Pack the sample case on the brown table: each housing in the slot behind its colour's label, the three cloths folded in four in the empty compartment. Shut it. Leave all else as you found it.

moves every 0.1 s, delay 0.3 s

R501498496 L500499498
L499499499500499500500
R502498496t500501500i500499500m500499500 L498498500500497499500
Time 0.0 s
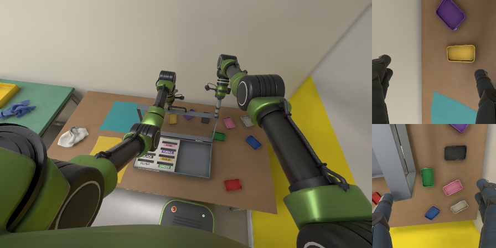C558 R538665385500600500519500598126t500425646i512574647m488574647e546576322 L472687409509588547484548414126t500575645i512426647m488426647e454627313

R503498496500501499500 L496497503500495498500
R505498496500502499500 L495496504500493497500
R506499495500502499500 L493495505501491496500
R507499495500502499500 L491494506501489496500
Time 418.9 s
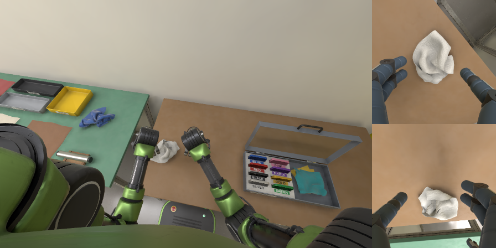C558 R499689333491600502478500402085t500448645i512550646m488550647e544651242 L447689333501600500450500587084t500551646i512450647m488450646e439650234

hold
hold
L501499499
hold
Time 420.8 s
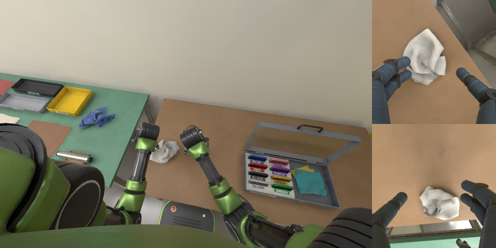C558 R499689335492600502478500402085t500448645i512550646m488550647e543651244 L445692339500600499444501583070t500544646i512456647m488457646e440651241

L501520516500494499500t500495500i500505500m500505500
L501521514500495499500t500495500i500508500m500508500
L501520512500495500500t500495500i500505500m500505500
L501519510500495500500t500491500i500505500m500508500
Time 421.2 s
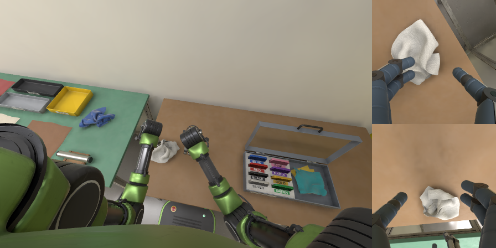C558 R499689334492600502478500402085t500448645i512550646m488550647e543651244 L445698346501600499438501578058t500538646i512463647m488463646e442652247

L502517508500496500500t500495500i500506500m500505500
L501514505500497500500t500495500i500506500m500505500
L501509502t500496500i500506500m500505500
Lt500492498i500505499m500505499
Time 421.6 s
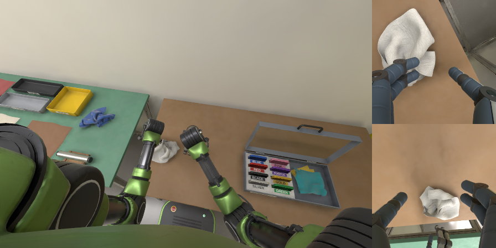C558 R499689334492600502478500402085t500448645i512550646m488550647e543651244 L446707351501600498433502574042t500529646i512470647m488471647e443652254

Lt500497500i500502500m500502500
hold
hold
Lt500501500
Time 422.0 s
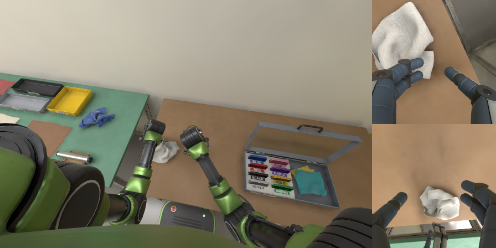C558 R499689334492600502478500402085t500448645i512550646m488550647e543651244 L446709352501600498432502573030t500524645i512476647m488476646e443652255

Re500495500 L500500499e500495501
R501500499e501490499 Le500490501
Re501485498 Le500484502
Re501481498 Le500481502
R500500499e501479498 Le500479502
Re501479499 L501499499e500479503
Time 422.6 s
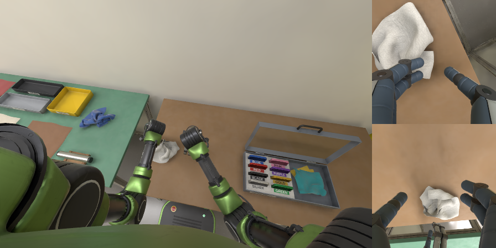C558 R499690334491600502478500402085t500448645i512550646m488550647e543651243 L446711352501600498432502573032t500525645i512476647m488476646e443652255

Re501482499 Le500481503
R500499499e500485499 Le500485502
Re500491500 L500499499
hold
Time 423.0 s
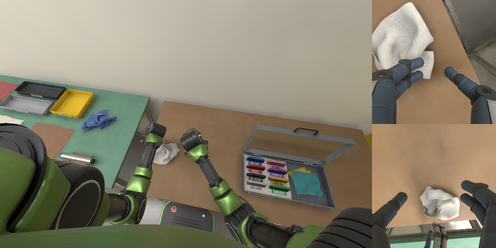C558 R499697335492600502478500402085t500448645i512550646m488550647e544651243 L446718352501600498432502573032t500525645i512476647m488476646e443652255

hold
hold
L500499499500496500500i500501500
L500499500500492500500t500493498i500506498m500505499
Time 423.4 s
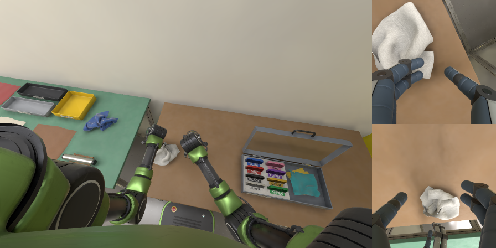C558 R499701335492600502478500402085t500448645i512550646m488550647e544651242 L446722352501600498432502573032t500525645i512476647m488476646e443652256

L501500501500487500500t500497500i500504500m500503500
L501501501500483500500t500494499i500505499m500505499
L501501501500481500500t500486495i500512497m500512497
L501501501500480500500t500498500i500502500m500502500
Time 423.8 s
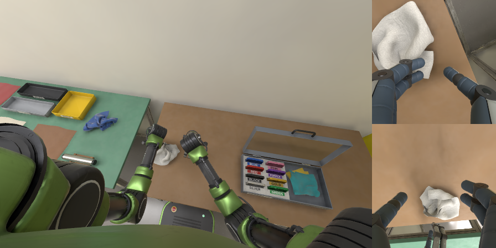C558 R499701335492600502478500402085t500448645i512550646m488550647e544651242 L446722352501600499428502569027t500522645i512479646m488478646e443652256

L500501501500480500500t500504502i500497501m500498501
L500501501500479500500
L500501500500479500500
L501501501500480500500
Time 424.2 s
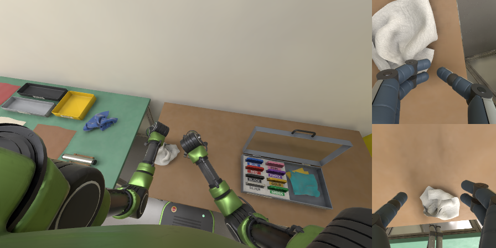C558 R499701335492600502478500402085t500448645i512550646m488550647e544651242 L446722353502600499414502550013t500515643i512485645m488484645e444651260

L501501501500480500500
L501501501500480500500
L500501500500479500500
L500501500500479500500
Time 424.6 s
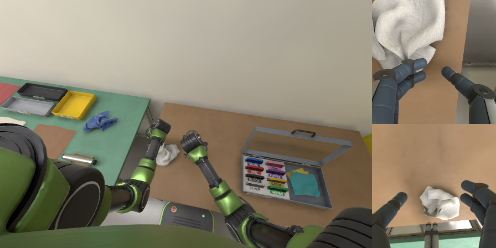C558 R499701334492600502478500402085t500448645i512550646m488550647e544651242 L446723353502600500404502527023t500521646i512481646m488480646e445651265

L500501500500480500500
L501501500500480500500
L501502500500480500500
L501501500500479500500
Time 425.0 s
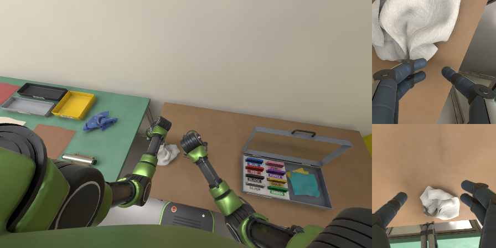C558 R499701334492600502478500402085t500448645i512550646m488550647e544651242 L446724354502600500400502501023t500521646i512481646m488480646e446650270

L500502500500479500500
L501501500500480500500
L501503500500481500500
L501504500500481500500
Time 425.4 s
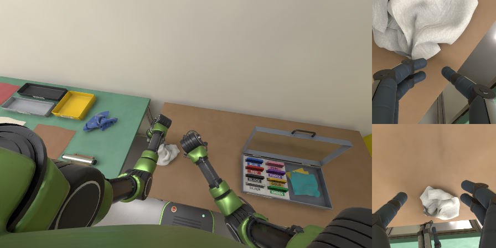C558 R499701334492600502478500402085t500448645i512550646m488550647e544651242 L446725354502600501403502476023t500521646i512481646m488480646e447649274

L501505500500481500500
L502506499499481500500
L502506499500481500500
L502506499500482500500
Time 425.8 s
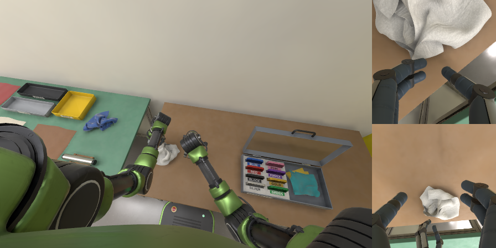C558 R499701334492600502478500402085t500448645i512550646m488550647e544651242 L446726355502600502413502451023t500521646i512481646m488480646e447647280

L503506499500484500500
L504507498500487500500
L506509496
L507509496
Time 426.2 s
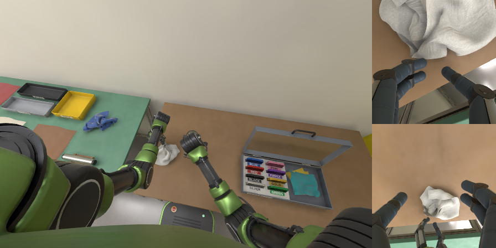C558 R499701334492600502478500402085t500448645i512550646m488550647e544651242 L447728355501600502424502435023t500521646i512481646m488480646e447646283

L507507496500499499500
L506504497
L504502497
hold
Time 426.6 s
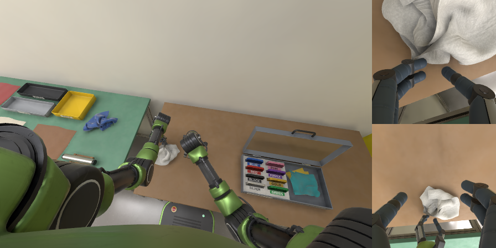C558 R499701334492600502478500402085t500448645i512550646m488550647e544651242 L449732354501600502430502428023t500521646i512480646m488480646e448645285

hold
L500499499
hold
hold
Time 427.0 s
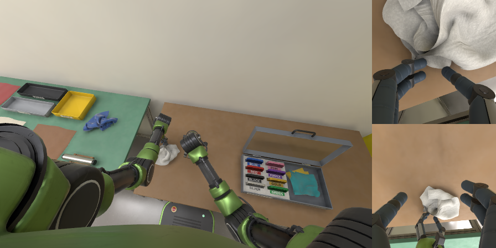C558 R499701334492600502478500402085t500448645i512550646m488550647e544651242 L450733353502600502431503428023t500521646i512480646m488480646e448645285

hold
L500499499
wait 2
L500502499t500501500i500498500m500499500
L500506498
L500509498t500501500i500499500
L501510498
L501508498
hold
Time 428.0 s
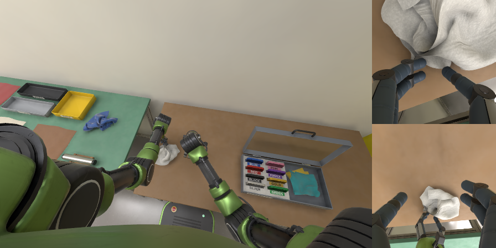C558 R499701334492600502478500402085t500448645i512550646m488550647e544651242 L450734353502600502431503428025t500521646i512479646m488480646e448645286

L500500498
hold
L500500499
hold
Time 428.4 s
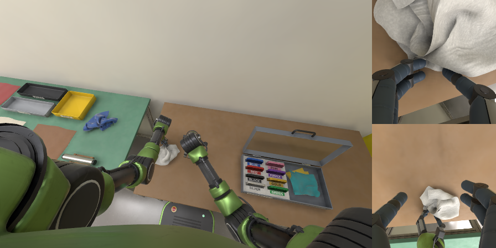C558 R499701334492600502478500402085t500448645i512550646m488550647e544651242 L450737353502600502431503428025t500522646i512479646m488479646e448645287

L501501499t500495500i500504500m500504500
L500501499
L500501499t500495500i500504500m500504500
L500501499t500495500i500504501m500504501
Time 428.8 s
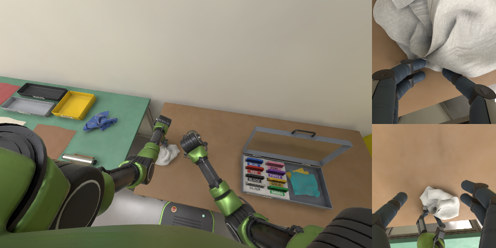C558 R499701334492600502478500402085t500448645i512550646m488550647e544651242 L450737353502600502431503428025t500522646i512479646m488479646e448645287

Lt500495500m500504500
Lt500495500i500504501m500505500
L500502498t500495500i500505500m500506500
Lt500495500i500505500m500505500
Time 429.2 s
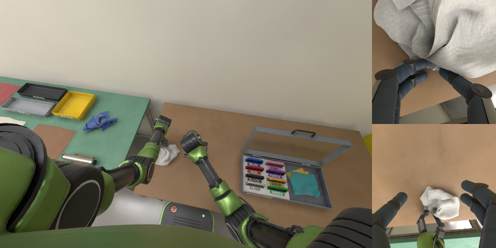C558 R499701334491600502478500402085t500448645i512550646m488550647e544651242 L450737353502600502431503428016t500516646i512483646m488484647e448644287

Lt500495500i500505500m500505500
L500501499t500495500i500505500m500506500
Lt500494500i500505500m500505500
Lt500494500i500501500m500506500
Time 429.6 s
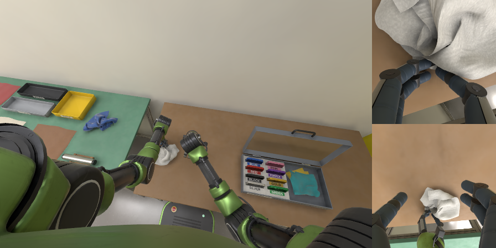C558 R499701334491600502478500402085t500448645i512550646m488550647e544651242 L450737353502600502431503428004t500510646i512488646m488489647e448644287

Lt500499499m500506500
Lt500492496i500507498m500505498
Lt500481490i500516494m500513493
L500501498t500472483i500523489m500519488
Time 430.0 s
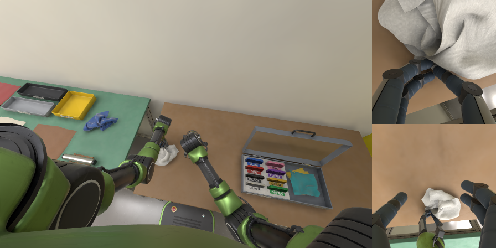C558 R499701335491600502478500402085t500448645i512550646m488550647e544651242 L450737353502600502431503428000t500507647i512489647m488496647e448644288

Lt500472481i500523488m500520487
hold
Lt500474482m500518489
hold
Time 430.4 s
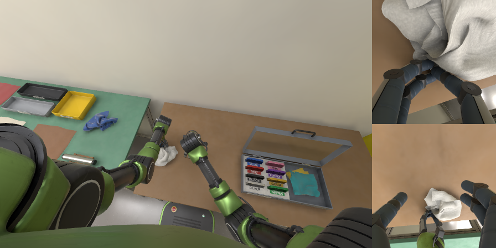C558 R499701335491600502478500402085t500448645i512550646m488550647e544651242 L450737353502600502431503428000t500504645i512492646m488499646e448644288

hold
L500496499500501501500
L500493500500503501500
L501487500499505502500t500474483
L501483500499506502500
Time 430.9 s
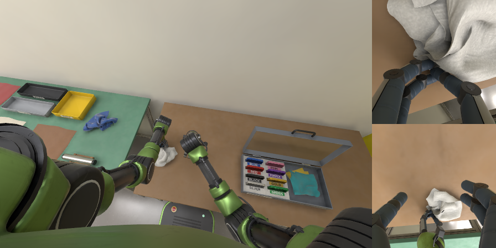C558 R499701334491600502478500402085t500448645i512550646m488550647e544651242 L450737353502600502431503428000t500503644i512492646m488500645e448644287

L501482500499509501500
L501483500499512501500
L501485500500515501500
L502485500500516500500
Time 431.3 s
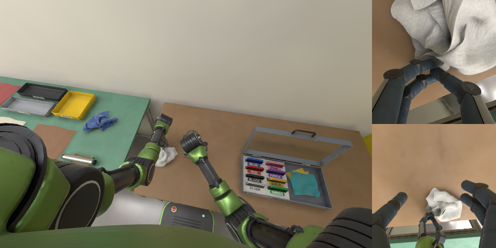C558 R499701334492600502478500402085t500448645i512550646m488550647e544651242 L450733353500600501426500432000t500502644i512492646m488500645e449645286

L502486499500516500500
L503486500500516500500i500522489
L503486500500516500500
L503486499500516500500
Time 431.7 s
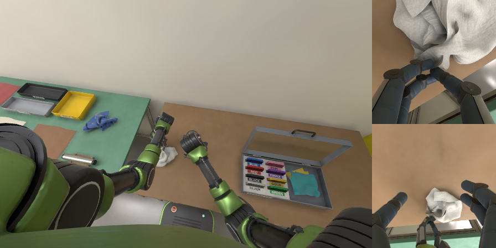C558 R499701334492600502478500402085t500448645i512550646m488550647e544651242 L451727354500600500414500449000t500502644i512492646m488500645e449647281

L503486499500516500500
L504486499500516500500
L505486499500516500500
L505485499501516500500
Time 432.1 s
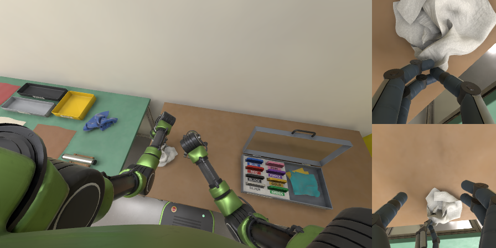C558 R499701334491600502478500402085t500448645i512550646m488550647e544651242 L452723354500600500407500464000t500502644i512492646m488500645e449648278

L505485499501515500500
L505485499500515500500
L505485499500515500500
L506485499500515500500
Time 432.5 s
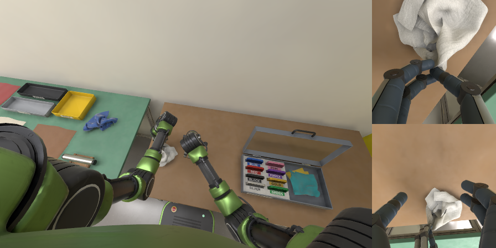C558 R499701334491600502478500402085t500448645i512550646m488550647e544651242 L453718354500600500401500483000t500502644i512492646m488500645e449649275

L505486499500515500500
L506485499500514500500
L506485499500514500500
L506484498500514500500
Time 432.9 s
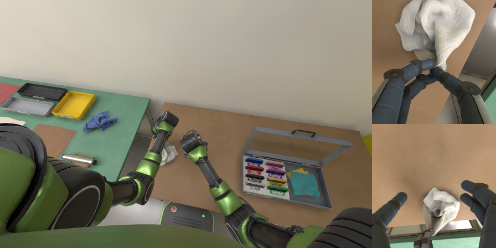C558 R499701334491600502478500402085t500448645i512550646m488550647e544651242 L455713354500600500400500502000t500502644i512492646m488500645e448650271

L506486498500513500500
L505487499501512500500
L504489499501509500500
L503491499500507500500
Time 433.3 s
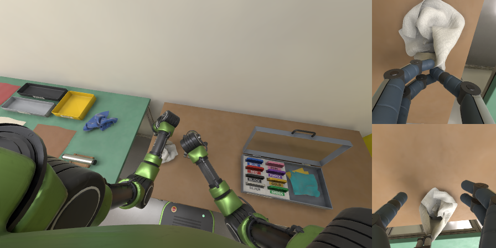C558 R499701334491600502478500402085t500448645i512550646m488550647e544651242 L457707354500600500402500519000t500502644i512492646m488500645e448650268

L502495499500504500500
hold
hold
hold
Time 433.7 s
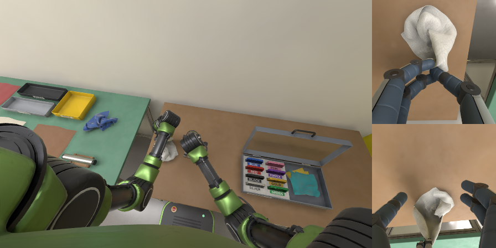C558 R499701335491600502478500402085t500448645i512550646m488550647e544651242 L458704354500600500405500530000t500502644i512492646m488500645e447650266

hold
hold
hold
hold
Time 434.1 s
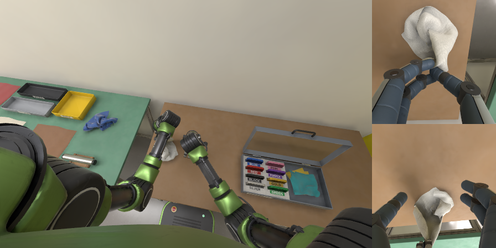C558 R499701334491600502478500402085t500448645i512550646m488550647e544651242 L458704354500600501405500531000t500502644i512492646m488500645e447650266

hold
hold
hold
hold
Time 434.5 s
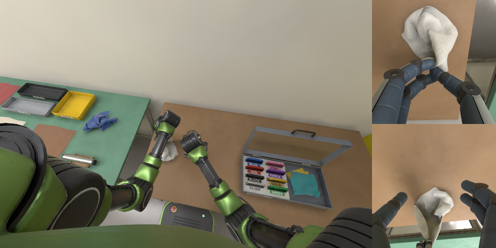C558 R499701334491600502478500402085t500448645i512550646m488550647e544651242 L458704354500600501405500531000t500502644i512492646m488500645e447650266

hold
R501500498t500502500i500499500 L501496499500502500500
R501501498t500506500i500496500m500497500 L502493499500504500500
R500502498t500503500i500498500m500499500 L502488499500507500500
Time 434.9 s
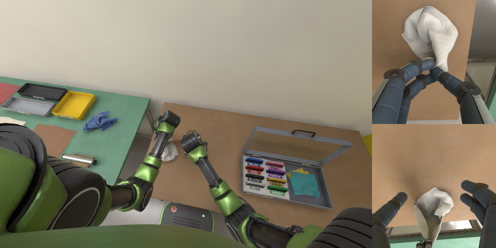C558 R499701334491600502478500402085t500448645i512550646m488550647e544651242 L458704354500600500405500531000t500502644i512492646m488500645e447650266

R500504498500500501500t500507500i500494500m500494500 L503485500500509500500
R500504498t500502500i500498500m500499500 L503483500500511500500
R501504498t500501500m500498500 L503483500500511501500
R500504498501500501500t500498500 L503483500500511500500
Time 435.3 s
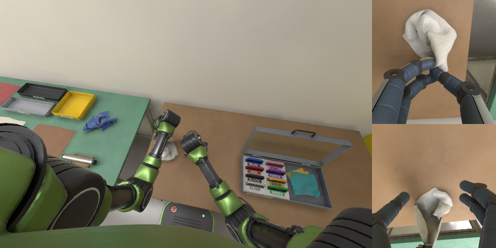C558 R499702334491600502478500402079t500452645i512548646m488548647e544651242 L459701354500600500407500536000t500502644i512492646m488500645e447651266

R500504498t500499500i500499500m500499500 L504483499500511500500
R500504497 L504482499500511500500
R501504497500500501500t500501500m500501500 L504482499500511500500
R501504498t500504500i500497500m500498500 L504483499500511500500
